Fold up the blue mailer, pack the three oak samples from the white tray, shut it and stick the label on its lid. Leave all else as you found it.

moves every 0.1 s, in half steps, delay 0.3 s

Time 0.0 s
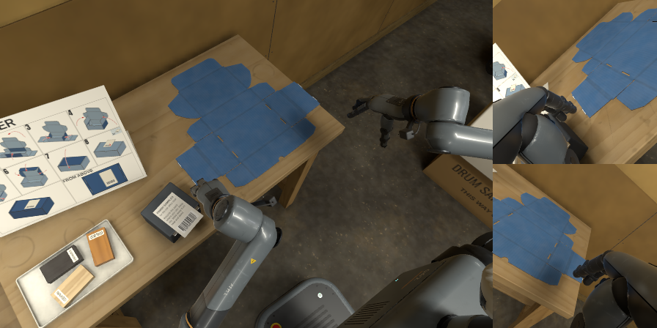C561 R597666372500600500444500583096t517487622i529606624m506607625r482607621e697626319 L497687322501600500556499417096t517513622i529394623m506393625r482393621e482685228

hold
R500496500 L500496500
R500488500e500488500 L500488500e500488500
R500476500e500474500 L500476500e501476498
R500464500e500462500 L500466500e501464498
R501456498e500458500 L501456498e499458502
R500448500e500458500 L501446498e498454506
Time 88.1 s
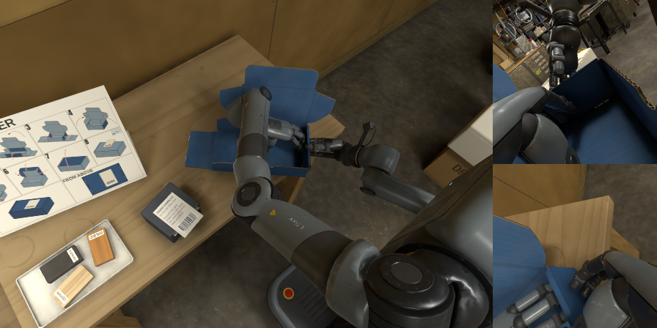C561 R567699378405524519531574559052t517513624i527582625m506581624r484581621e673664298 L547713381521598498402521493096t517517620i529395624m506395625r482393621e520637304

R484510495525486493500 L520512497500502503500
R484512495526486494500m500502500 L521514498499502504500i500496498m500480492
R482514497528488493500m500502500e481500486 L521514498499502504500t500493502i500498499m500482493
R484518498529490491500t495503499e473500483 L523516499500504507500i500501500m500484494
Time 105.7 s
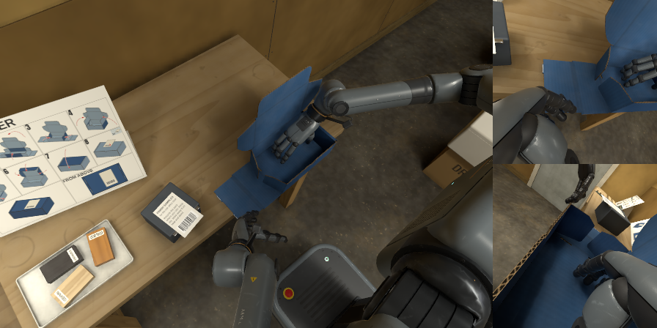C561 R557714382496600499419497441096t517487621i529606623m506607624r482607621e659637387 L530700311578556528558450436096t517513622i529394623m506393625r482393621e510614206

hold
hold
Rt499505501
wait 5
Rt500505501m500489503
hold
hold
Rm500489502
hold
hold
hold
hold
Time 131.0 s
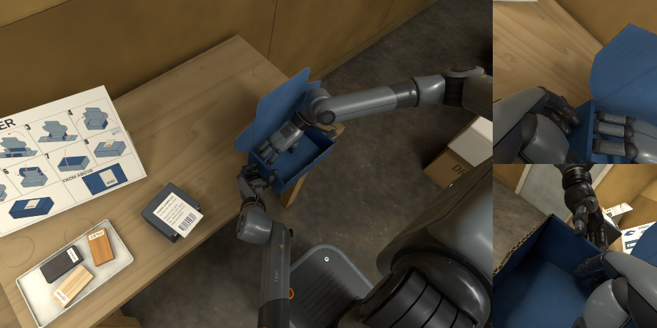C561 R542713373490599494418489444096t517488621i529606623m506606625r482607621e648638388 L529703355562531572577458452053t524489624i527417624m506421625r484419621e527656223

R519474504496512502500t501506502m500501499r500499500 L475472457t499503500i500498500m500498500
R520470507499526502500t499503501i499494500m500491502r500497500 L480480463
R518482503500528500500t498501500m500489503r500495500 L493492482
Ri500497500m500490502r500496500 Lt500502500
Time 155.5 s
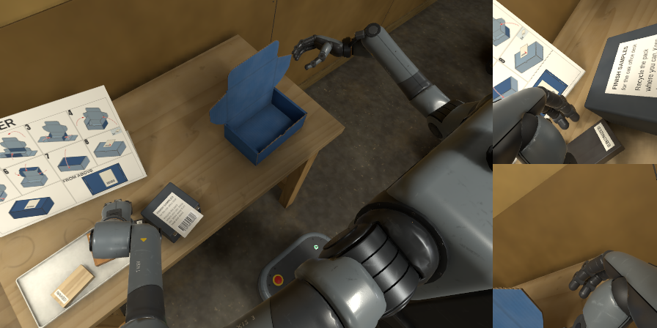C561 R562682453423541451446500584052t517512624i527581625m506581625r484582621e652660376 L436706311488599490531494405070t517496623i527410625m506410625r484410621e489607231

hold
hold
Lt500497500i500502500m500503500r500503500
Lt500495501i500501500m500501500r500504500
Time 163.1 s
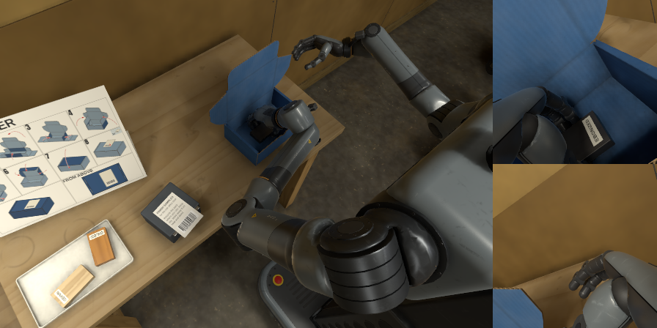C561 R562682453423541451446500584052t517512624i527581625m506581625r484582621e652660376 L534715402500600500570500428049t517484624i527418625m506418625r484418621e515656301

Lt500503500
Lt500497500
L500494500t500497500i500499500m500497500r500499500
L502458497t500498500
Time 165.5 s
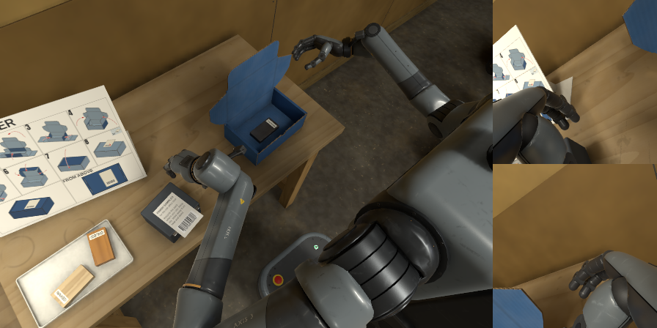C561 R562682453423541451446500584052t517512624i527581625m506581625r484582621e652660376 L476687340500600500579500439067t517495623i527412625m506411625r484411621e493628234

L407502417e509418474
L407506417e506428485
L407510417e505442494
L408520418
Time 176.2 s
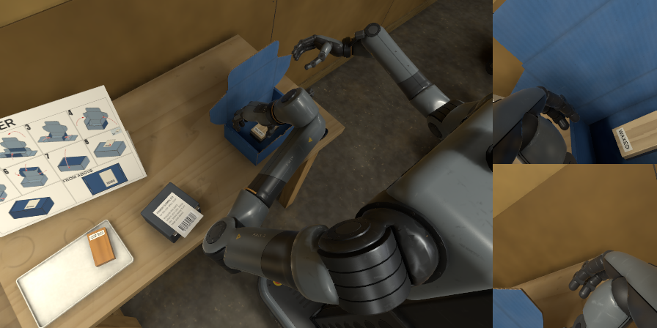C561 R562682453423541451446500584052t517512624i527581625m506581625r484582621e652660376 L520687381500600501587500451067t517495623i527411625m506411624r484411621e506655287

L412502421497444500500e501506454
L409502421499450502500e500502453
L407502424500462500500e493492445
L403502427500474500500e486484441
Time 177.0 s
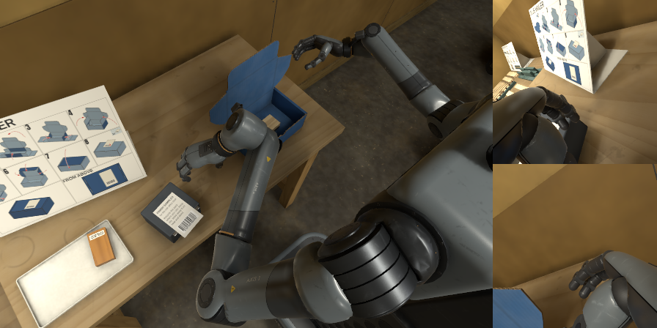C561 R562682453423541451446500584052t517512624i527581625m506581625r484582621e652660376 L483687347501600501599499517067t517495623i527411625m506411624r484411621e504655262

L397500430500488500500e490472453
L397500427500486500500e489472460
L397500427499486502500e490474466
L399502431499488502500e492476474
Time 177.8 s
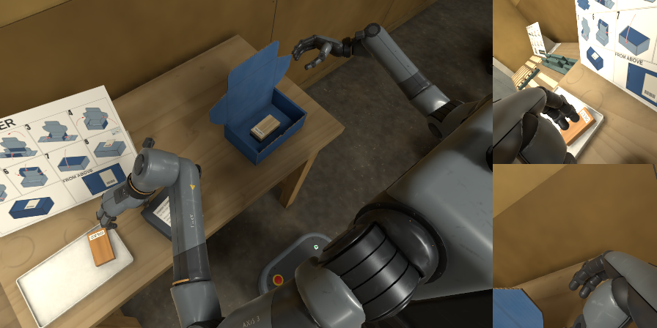C561 R562682453423541451446500584052t517512624i527581625m506581625r484582621e652660376 L438687316501600500593500537067t517495623i527411625m506411624r484411621e499644242

L454544469
hold
hold
hold
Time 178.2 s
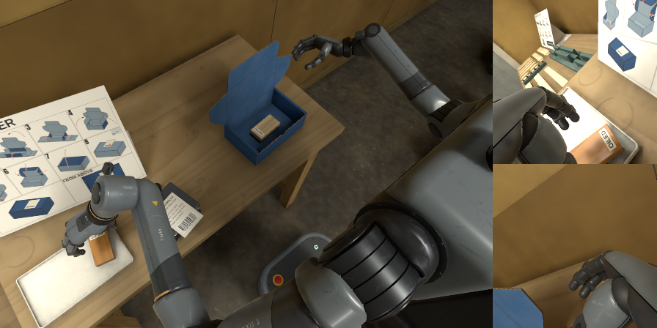C561 R562682453423541451446500584052t517512624i527581625m506581625r484582621e652660376 L419696302501600500589499545067t517495623i527411625m506411624r484411621e498642242

hold
hold
L500502500
L500502500
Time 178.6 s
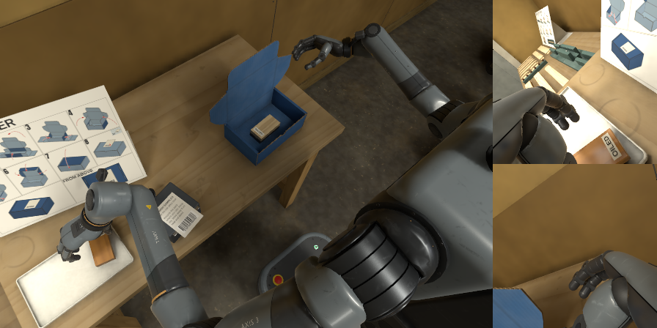C561 R562682453423541451446500584052t517512624i527581625m506581625r484582621e652660376 L417698301500600500589500545067t517495623i527411625m506411624r484411621e497643243

hold
hold
L501530498t500497500i500503500m500503500r500502500
L504558495t500494500m500501500r500503500
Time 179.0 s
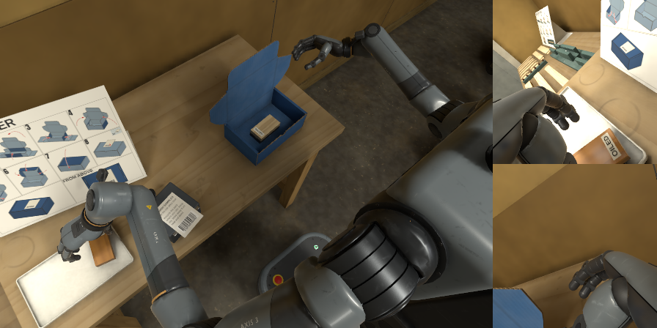C561 R562682453423541451446500584052t517512624i527581625m506581625r484582621e652660376 L417699301500600500589500545067t517495623i527411625m506411624r484411621e497643243

L505570494t500497500m500502500r500502500
L503564492r500502500
L502540494r500501500
hold
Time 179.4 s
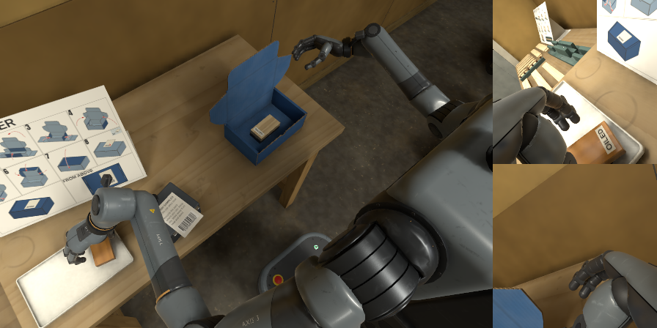C561 R562682453423541451446500584052t517512624i527581625m506581625r484582621e652660376 L417707300500600500589500545061t517492623i527414625m506413624r484413621e499645244

L500500500
Lt500498500i500503500m500503500r500503500
Lt500496500i500502500m500501500
L500500500t500490500i500505500m500502500
Lt500498500i500502500
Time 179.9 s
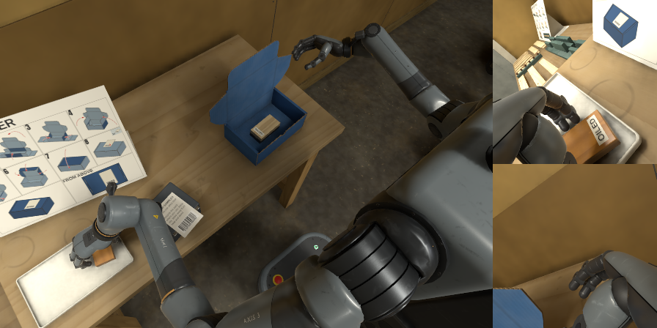C561 R562682453423541451446500584052t517512624i527581625m506581625r484582621e652660376 L418714299500600500589500545061t517492623i527414625m506414624r484414621e500647245

Lt500499500i500502500m500502500r500503500
Lt500499500i500501500m500501500
Lt500493500i500504500m500502500r500505500
Lt500498500m500505500
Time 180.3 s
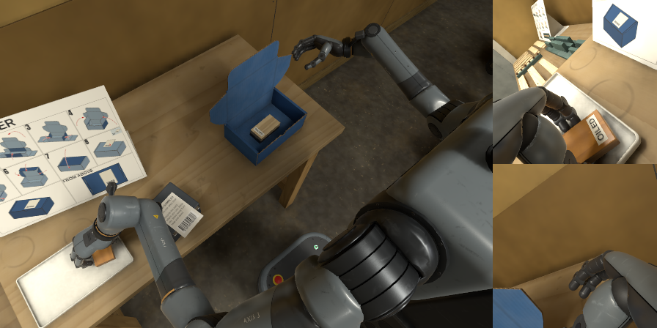C561 R562682453423541451446500584052t517512624i527581625m506581625r484582621e652660376 L418714299500600500589500545051t517485623i527418625m506416624r484417621e500647245

Lt500501500i500501500r500501500
Lt500496500i500503500m500501500
Lt501485498i499507499m500501500r500502500
Lt502477495i499511498m500503499r500503499
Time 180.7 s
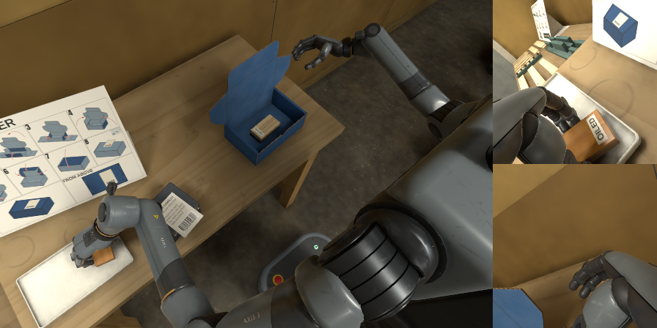C561 R562682453423541451446500584052t517512624i527581625m506581625r484582621e652660376 L418714299500600500589500545048t517484624i527420625m506419624r485420621e500647245

Lt502476495i499513498m500505499r500504499
L500502500t502473493i499516497m500507498r500505499
Lt502472493i499518497m500509498
Lt502473494m500508499
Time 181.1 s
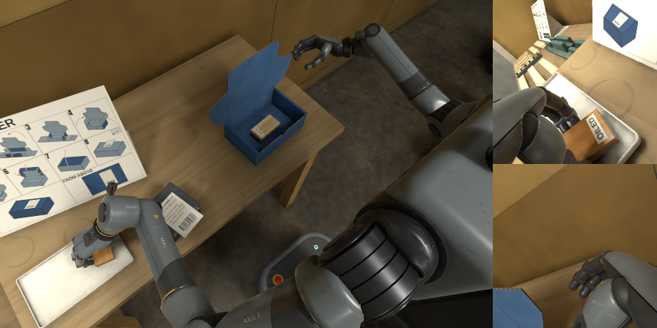C561 R562682453423541451446500584052t517512624i527581625m506581625r484582621e652660376 L418714299500600500589500545045t517482623i527421624m506420624r485421621e500647245

L500496500t502474494i499516498
L501470498t502476494i499515498m500507499r500504500
L501442498t502478495i499514498m500506499
L503428500t502479496i499513498m500505499r500503500e490476480
L500430500t501481496i499512498e487474483
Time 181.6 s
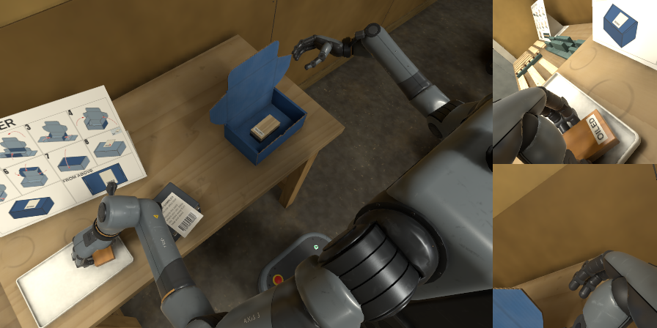C561 R562682453423541451446500584052t517512624i527581625m506581625r484582621e652660376 L418713299500600500589500545044t517482623i526421625m506421624r485421621e500647245

L500456500
L500486500t501482497i499511499
hold
Lt502481496
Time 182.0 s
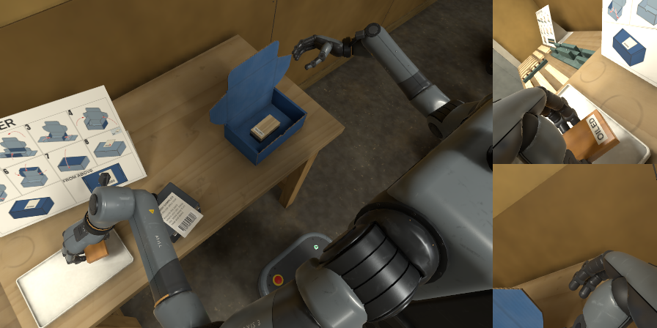C561 R562682453423541451446500584052t517512624i527581625m506581625r484582621e652660376 L418699299500600500589500545045t517482623i526421625m506421624r485421621e499643241

hold
hold
L500498500
Lt502480496i499512498
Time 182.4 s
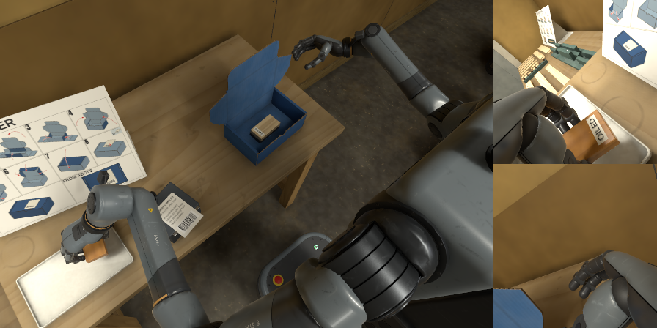C561 R562682453423541451446500584052t517512624i527581625m506581625r484582621e652660376 L418699299500600500589500545045t517483623i526421625m506421624r485421621e498642241

hold
L501498498
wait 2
L537472527500504500500
L574446554500510500500
L594444568500512500500
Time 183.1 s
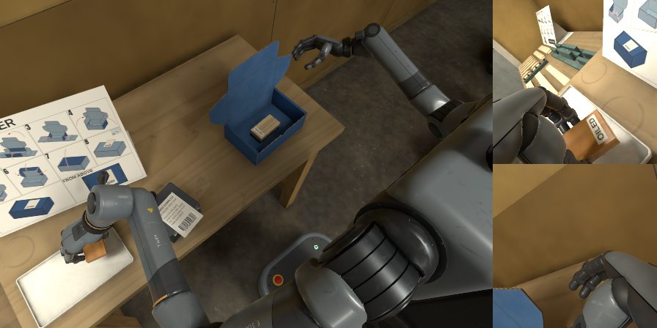C561 R562682453423541451446500584052t517512624i527581625m506581625r484582621e652660376 L418698299500600500589500545045t517482623i526421625m506421624r485421621e498642241

L598458569500512500500e504510508
L600476573500512500500e503514517
L602490577500514500500e504522528
L606498579501514498500e507526538
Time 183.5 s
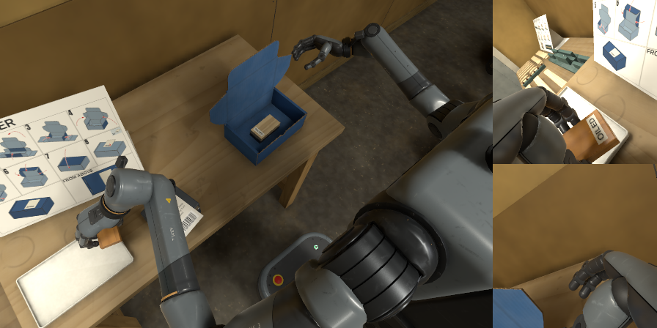C561 R562682453423541451446500584052t517512624i527581625m506581625r484582621e652660376 L430690308500600500592500540045t517482623i526421625m506421624r485421621e500643240

L607500578500514497500e507528545
L605500577500514497500e507528552
L607500578501514498500e509528559
L604498578500514500500e511526563
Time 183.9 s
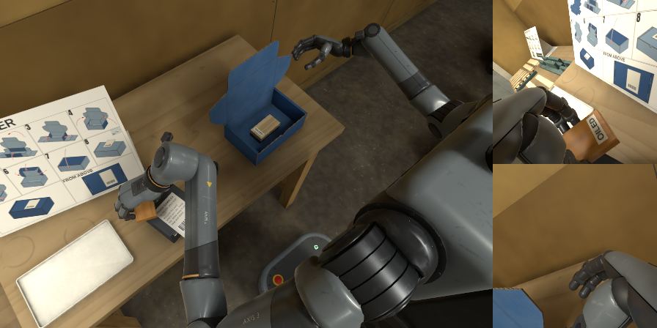C561 R562682453423541451446500584052t517512624i527581625m506581625r484582621e652660376 L452687325499600500595501531045t517482623i526421625m506421624r485421621e501648245

L602498577500514500500e514526569
L601496576501518498500e514522569
L599496575501526498500e512514565
L597498578500538500500e506506559
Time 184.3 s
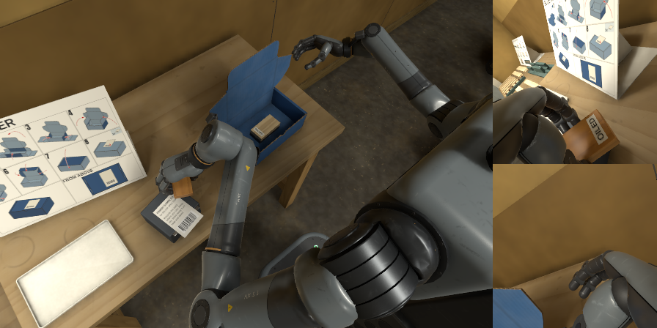C561 R562682453423541451446500584052t517512624i527581625m506581625r484582621e652660376 L474687341499600500598501521045t517482623i526421625m506421624r485421621e502653257

L591500576498548499500e502498551
L588500576500554497500e500494547
L585500577501556498500e499492546
L582502577501556498500e501492550
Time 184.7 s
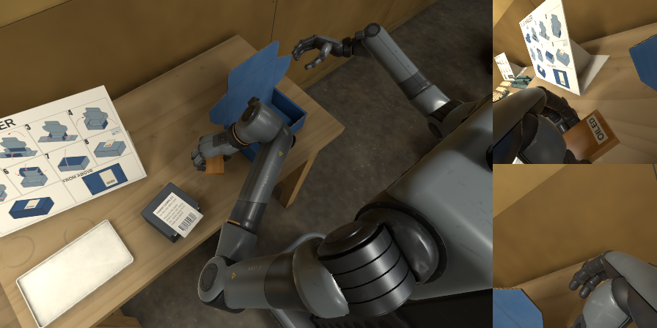C561 R562682453423541451446500584052t517512624i527581625m506581625r484582621e652660376 L496686358499600500600501502045t517482623i526421625m506421624r485421621e505657272

L578506579501552498500e504492555
L572510582501544498500e509490559
L568512584501540498500e514488562
L565514584501538498500e517486562
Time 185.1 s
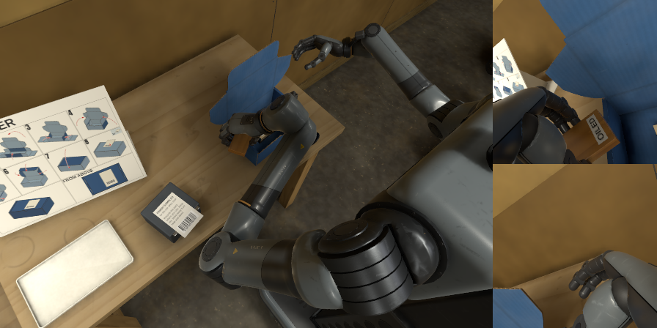C561 R562682453423541451446500584052t517512624i527581625m506581625r484582621e652660376 L514686375499600500593500462045t517482623i526421625m506421624r485421621e505655283

L558514577501534498500e518486557
L536508549501522498500
hold
L498502499
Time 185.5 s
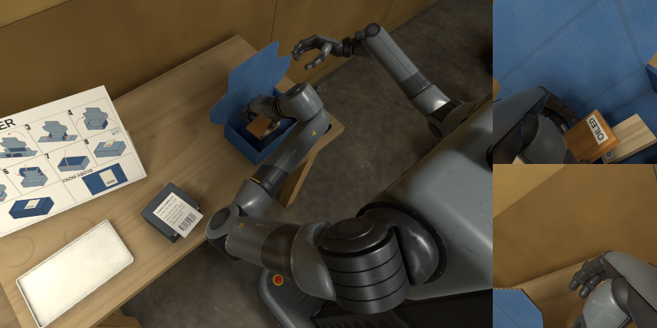C561 R562682453423541451446500584052t517512624i527581625m506581625r484582621e652660376 L530689393500600499577500436045t517482623i526421625m506421624r485421621e508652297

hold
L498500499
hold
R485504511499502502500 L498516503
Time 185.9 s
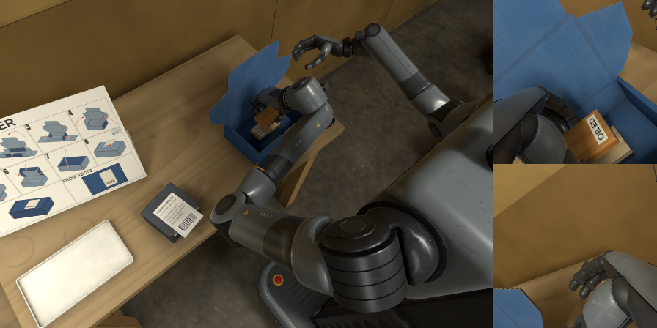C561 R562682453423541451446500584052t517512624i527581625m506581625r484582621e652660376 L534690399500600500570500428045t517482623i526421625m506421624r485421621e509651301

R453512527498504503500 L494544505
R430518535498504503500 L492564507
R423516531499504504500 L492566507
R433512508 L495554504
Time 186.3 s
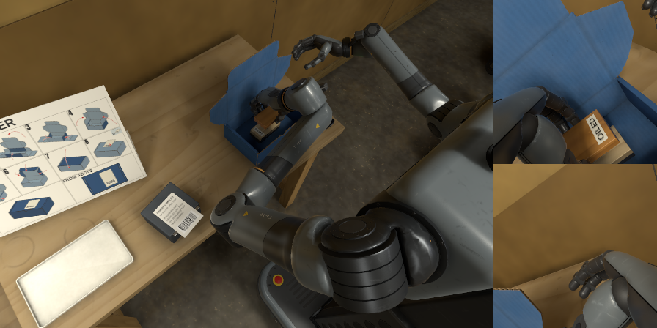C561 R561683454423540451447500585052t517512624i527581625m506581625r484582621e651660377 L534691399500600500570500429045t517482623i526421625m506421624r485421621e509652301

R441506479 L499542502
R458500469500502500500 L501526498
R481498481 L502514497
Lt502478495i499513498
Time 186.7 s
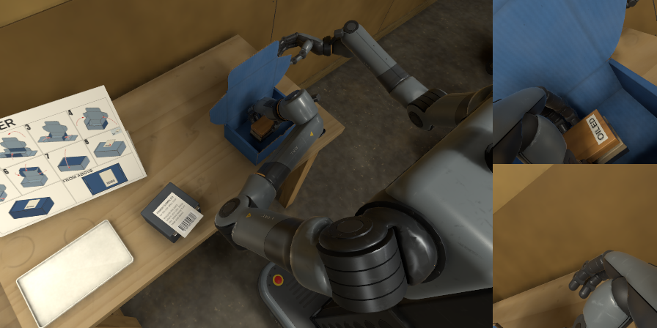C561 R546686460420537452448500586052t517512624i527581625m506581625r484582621e638658383 L533705401500600499570499429045t517482623i526421625m506421624r485421621e512654300

Lt502477495i499514498m500506499
Lr500504500
L500512497t503476495i499514498
hold
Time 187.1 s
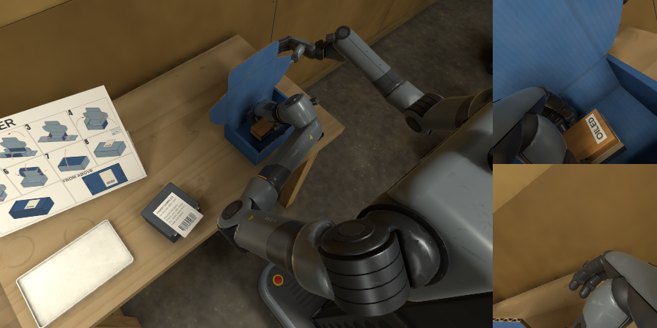C561 R540686455420537453449500586052t517512624i527581625m506581625r484582621e637659381 L533707401500600501570501429044t517482623i526421625m506421624r485421621e513654300

R499502504
hold
hold
hold
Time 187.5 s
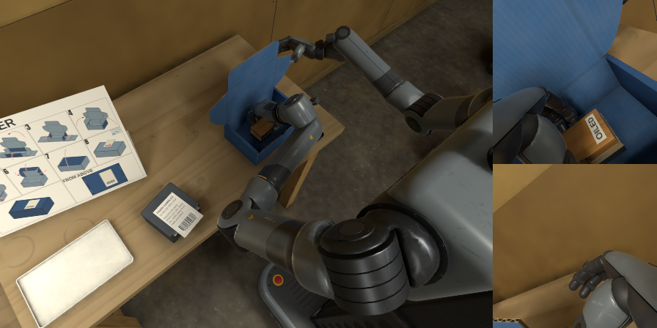C561 R540686455420537453449500586052t517512624i527581625m506581625r484582621e637659381 L533707401500600501570500429044t516482623i526421625m506421624r485421621e513654300

R513500482500496500500
R525500462500492500500
R527502453500486500500
R518500451500482500500
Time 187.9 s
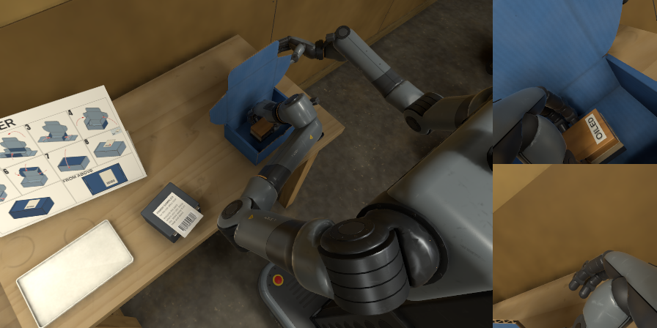C561 R540686455420537453449500586052t517512624i527581625m506581625r484582621e636659381 L533707401500600501570500429044t516482623i526421625m506421624r485421621e513654300

R508500449500482500500t501499500
R498500449500482500500
R488502449499482502500
R479500450497484500500t501499500i500498500m500498500r500497500
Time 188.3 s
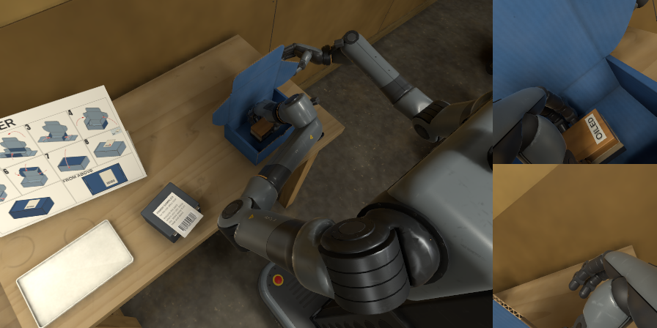C561 R546686445426538445440500580050t516515624i527581625m506581625r484582621e643661376 L533707401500600501570500429044t516482623i526421625m506421624r485421621e513654300

R471500454498490499500t501503500m500499500
R469502460500494500500t501508499i500495499m500498499r500495500
R470502470t502516498i499491499m500495499r500497500 Lt503477495r500504499
R474502481t502519496i499489498m500493499r500496500
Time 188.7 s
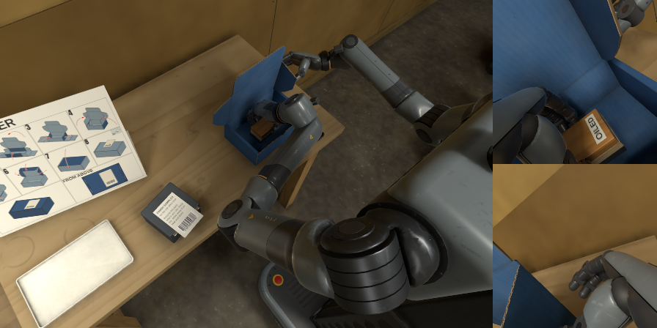C561 R543686434433537436431500572047t516516623i527580625m506580625r484580621e644663374 L533707401500600501570500429044t516482623i526421625m506421624r485421621e513654300

R477500488t502520495i499488498m500492499r500495500
R479502492t501509498i500494500m500496500
R480502493t501506499i499493499m500496500r501493500
R482500494t501504500i499493499m500496500r501494500
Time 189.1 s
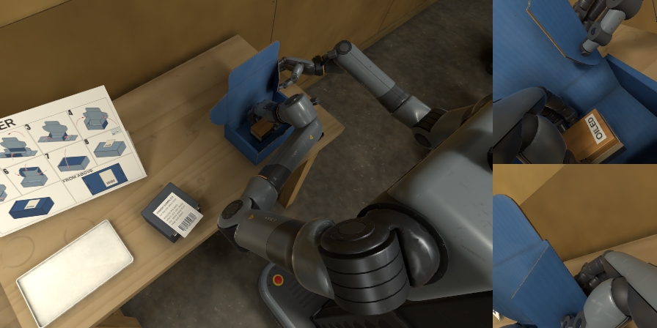C561 R538686428434537435430500571024t517531621i526571623m506574623r485575621e643664372 L533707401500600501570500429044t516482623i526421625m506421624r485421621e513654300

R484500495t500504499i500493498
R487502498t501509497i499492498m500495499r500496500
R488502499
R488502499t501511496i499492498m500495499r500497500
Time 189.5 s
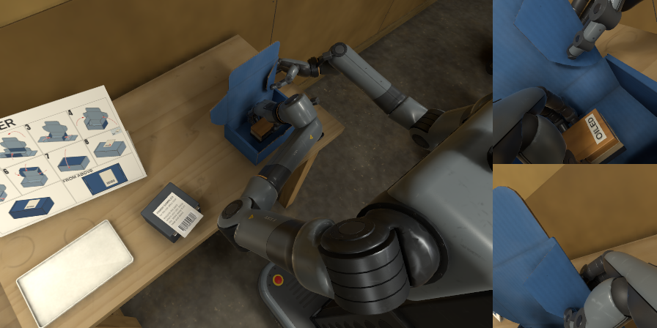C561 R534686426434537435430500571012t518538620i525564623m506568623r486568621e641664372 L533707401500600501570500429044t516482623i526421625m506421624r485421621e513654300

R488500499
R487500498t502512496i499491498m500496500r500497500
R485502497t502514495i499489497m500496499
R485502497t502515494i499488496m500495498r500497500
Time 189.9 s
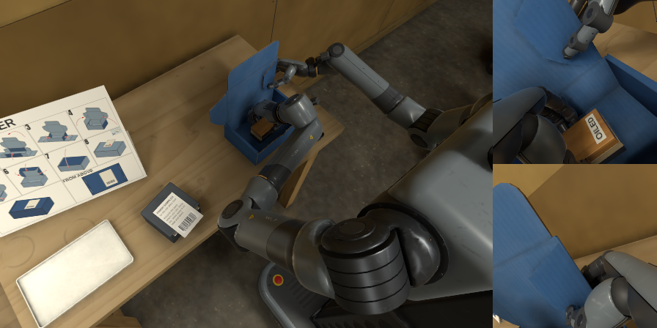C561 R533686426433537435430500572004t517541619i525561622m506563622r486564621e640664372 L533707401500600501570500429044t516482623i526421625m506421624r485421621e513654300

Rt502517493i499486495m500494498r500497500
Rm500493498r500494498
Rt503516494i499487496
Rt502513495i499488496m500495498
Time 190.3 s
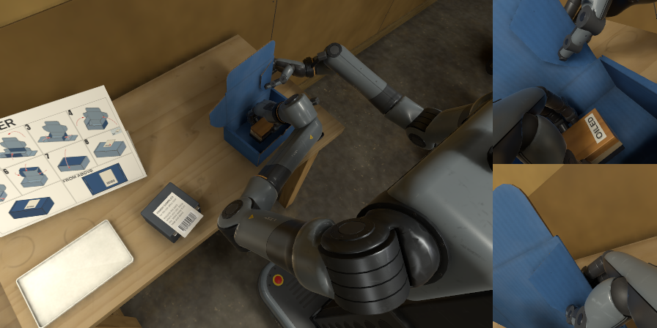C561 R531686426434537435430499571003t517542620i525561623m506562623r486562622e638664372 L533707401500600501570500429044t517482623i526421625m506421624r485421621e513654300

Rt502511496i499490497r500496499 L499500502500500500500
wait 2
Rt502513495i499489496m500495498 L498502499
hold
L500500500
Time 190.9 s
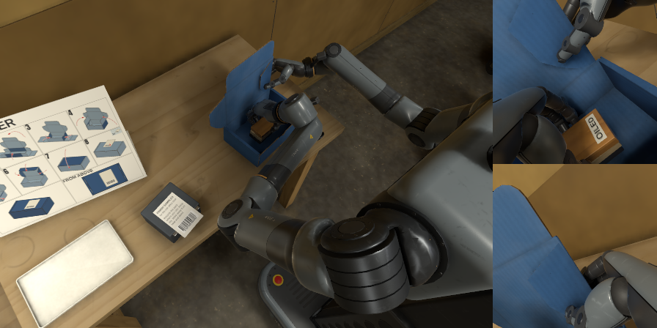C561 R530686426434537435430499571003t517541621i525560623m506561623r486561621e638664372 L533707401500600501570500429044t517482623i526421625m506421624r485421621e513654300

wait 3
R503502500t501510497i499492498r500497499 Lt502482497i499511499m500504499r500502500
R507502500t500503499i500497499m500499499r500499500 Lt501494500i500504500m500502500r500501500
R510502500t500499500i500501500m500501500r500501500 Lt500501500i500499500m500499500r500499500
R512502501t500501500i500500499m500499500r500499500 L501494498t500501500i500499500m500499500r500499500
R510502503t500500499i500500499m500500499r500500499 L501466491501502498500t500501500i500498500m500498500r500498500
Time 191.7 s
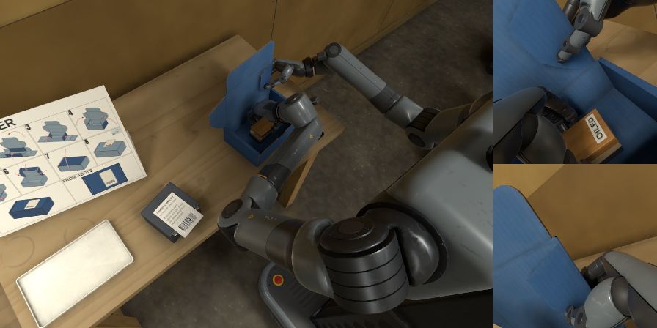C561 R530686426434537435430499571003t517541621i525560624m506561623r486561622e638664372 L533707401500600501570500429045t517482623i526421625m506421624r485421621e513654300

R510502503m500500499 L501436481504502495500i500499500m500499500r500499500
R512500501t500497500i500503501m500504500r500503499 L489428467513500485500t500501500i500499500m500498500r500498500
R512498501t500494501i500505501m500504501r500505500 L474434454524500473500t500503500i500501500m500499500r500499500
R512500504t500485502i501512501m500511501r499507499 L460444443533500465500i500501500m500501500e457502379
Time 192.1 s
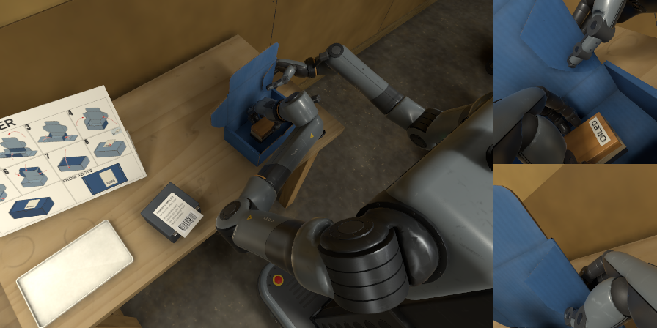C561 R532686426434537435430500571007t517539621i525561623m506562623r486562622e640664372 L533702400501600501570500428049t517485624i527419625m506419624r484419621e512654299

R515500506t500489502i501507501m500504501r499506499 L452456437538498461500m500501500e465498361
R517500507t500484501i501507500m500507500r499508500 L442472438541496461500e482494351
R519498511i500501500m500502500r500503500 L436486438541494461500e500490351
R526498519t501485500i501506500m500507500r499506500 L430496439542490459500e515484360
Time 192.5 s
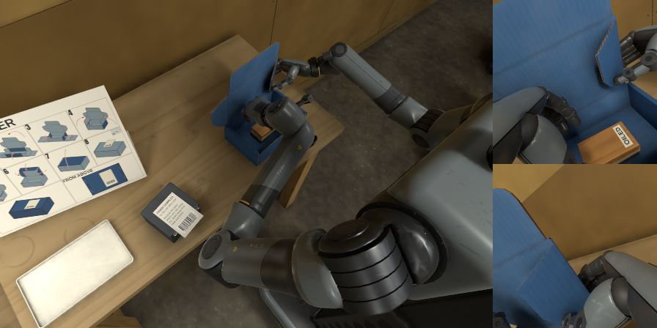C561 R535686427434537435430500571026t517528623i526571624m506570624r485569621e641664371 L527688391521596521570500428051t517487624i527420625m506419624r484418621e504655282

R538496525503502500500t500495500i500503500m500503500r500502500 L425504440542488459500
R560492524511506498500t500497500i501508500m500508500r499507500 L414510445543486462500
R581488512521510498500t500502500i500505500m500504500r500504500 L406512456542484466500
R589486483532514501500t500496500i501509500m500509500r499509500 L400510477536482472500
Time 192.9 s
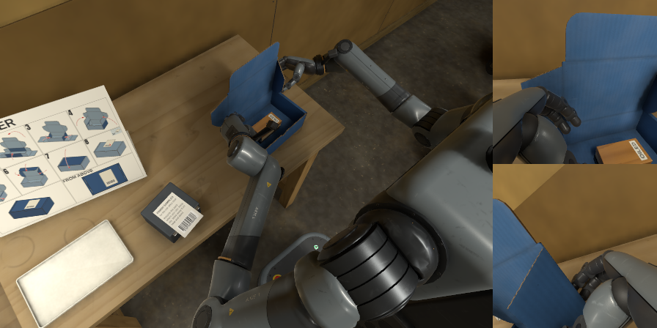C561 R540686430434538435430500571048t517512623i526576625m506576624r485576621e643664372 L514684378544575550574501433052t517487624i527420625m506419624r484418621e503653251

R586486454543514502500t500490500i501512500m500512500r499512500 L398510500528482478500i500499500
R565488431551508505500t500485500i501515500m500516500r499515500 L405508532518488486500
R537490418552500506500t500484500i501515500m500517500r499515500 L419508557510492493500
R510492411554500507500t500487499 L429506570505494496500
